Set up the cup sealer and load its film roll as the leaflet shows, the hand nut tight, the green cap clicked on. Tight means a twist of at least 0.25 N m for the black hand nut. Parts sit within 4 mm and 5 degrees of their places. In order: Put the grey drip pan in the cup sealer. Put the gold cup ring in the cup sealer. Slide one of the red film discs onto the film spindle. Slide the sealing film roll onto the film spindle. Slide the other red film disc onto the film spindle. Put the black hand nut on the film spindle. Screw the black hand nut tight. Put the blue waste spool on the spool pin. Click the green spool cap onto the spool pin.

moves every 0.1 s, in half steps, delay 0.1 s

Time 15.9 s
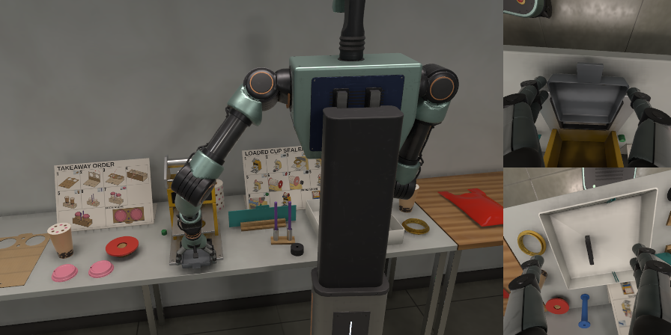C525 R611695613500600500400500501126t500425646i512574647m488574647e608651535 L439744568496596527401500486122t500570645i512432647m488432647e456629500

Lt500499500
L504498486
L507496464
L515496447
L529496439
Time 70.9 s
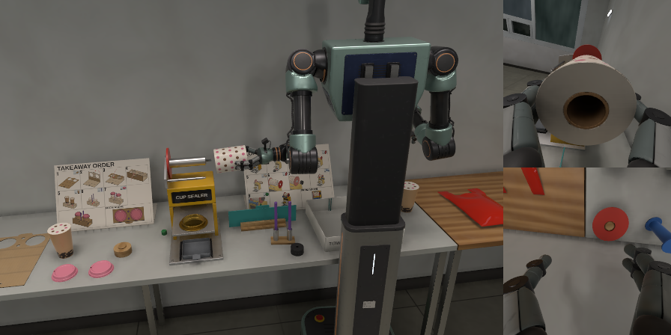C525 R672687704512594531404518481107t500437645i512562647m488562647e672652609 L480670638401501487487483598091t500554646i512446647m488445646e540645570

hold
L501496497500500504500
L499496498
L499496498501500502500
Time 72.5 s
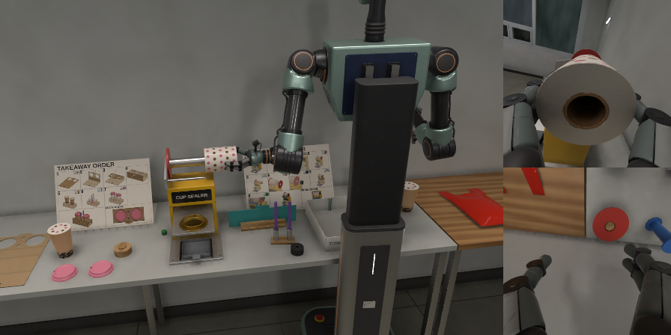C525 R672687704512594531404518481107t500437645i512562647m488562647e672652608 L469670637401495487488482598091t500554646i512446647m488445646e526643571

L447496492
L439496491
L436496489
L434496490
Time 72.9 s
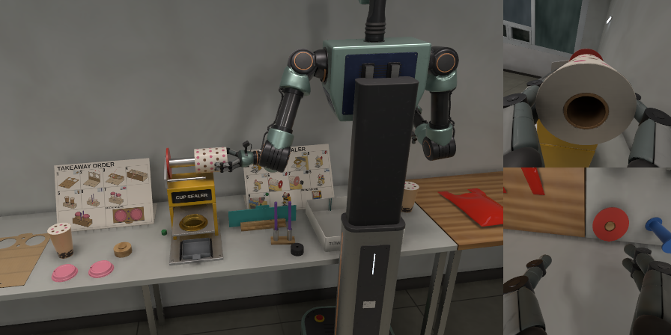C525 R672687704512594531404518481107t500437645i512562647m488562647e672652608 L458670636401495487488482598091t500554646i512446647m488445646e513640571

L437496491
L437496491
L443496489
L454496492m500529499
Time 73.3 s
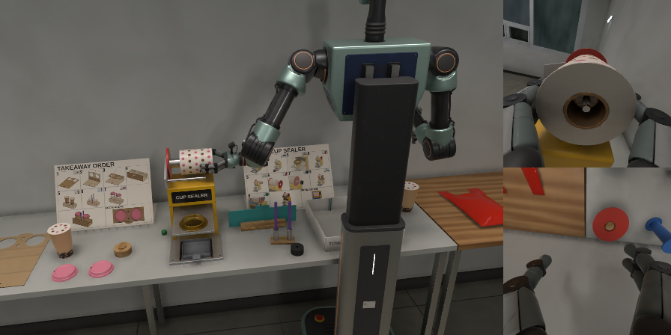C525 R672687704512594531404518481107t500437645i512562647m488562647e672652608 L441670634401495487488482598091t500554646i512446647m488445646e497631573

L466496494
L476496495
L486496496
hold
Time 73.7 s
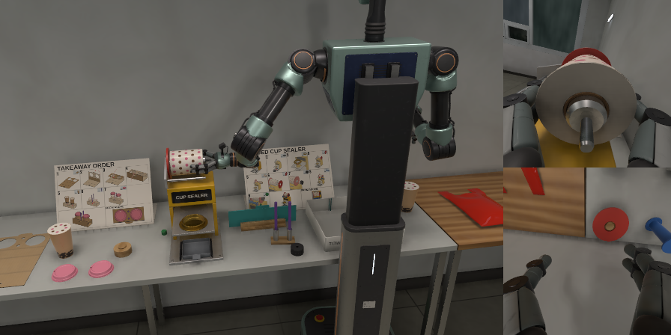C525 R672687703512594531404518481107t500437645i512562647m488562647e672652608 L435670633401495486488482598091t500554646i512446647m488445646e493629574

hold
R494518501500500504500t500491500i500508500m500508500 L499498498500500500500t500483500i500515500m500515501
R487540505502500508500t500489500i500512500m500512500 L496498498t500501500i500500501m500500501
R479566508502498511500 L499498498t500501500i500499500m500498500
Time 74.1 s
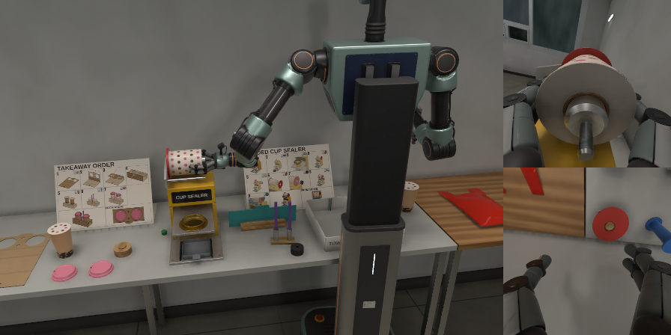C525 R671690704510594531403516481117t500432646i512567647m488567647e671652608 L434670633401495486487482598092t500555645i512446646m488445646e492628574

R470584508502498515500t500495500 Lt500502500i500498500m500498500
R467596508503500517500i500501500 L502500499t500503500i500497500m500497500
R469602507503502517500 L508500498t500509500i500493500m500493500
R475598505503504512500 L523500500t500510500i500490500m500491500
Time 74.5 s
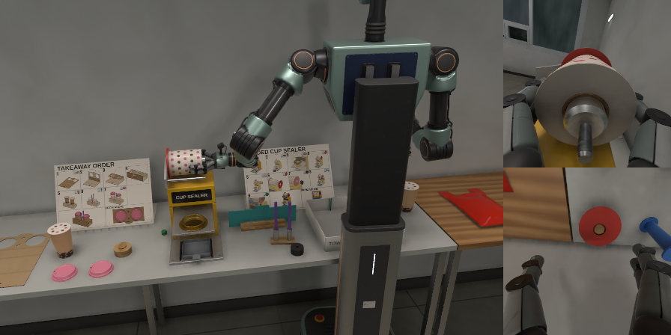C525 R666706706501595532402508480126t500425645i512574647m488574646e668652608 L434670633401495486487482598098t500557645i512443647m488442646e492628574

R480590505502504511500 L543500503t500507500i500494500m500495500
R487566505 L571500507
R494542506502500503500 L591496509501502502500m500501500
R499518503 L590470512505508504500
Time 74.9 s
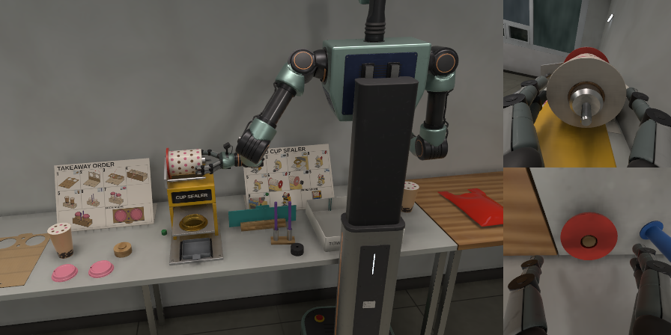C525 R661725707495594533402501483126t500425645i512574647m488574647e665653611 L442670634401495486487483598115t500567645i512435647m488434647e499633573

R502504499 L574438515507518508500
L543408519510528508500
L519390528516532507500
R498498497 L511392551525532504500
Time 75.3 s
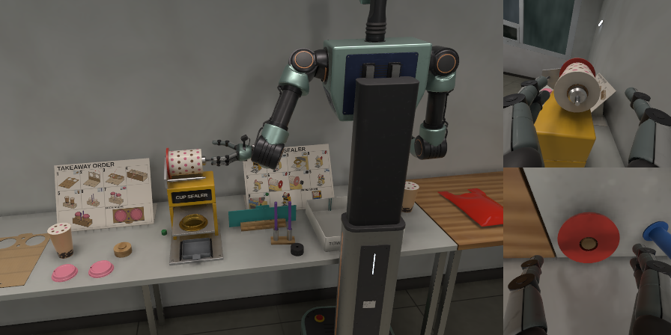C525 R661728708494594534402500482126t500425645i512574647m488574647e665653612 L458659638400492498500478597115t500567645i512435647m488435647e508634566

L514406571532526500500
L519408584539520496500
L523406586543514494500
L520410578543510494500
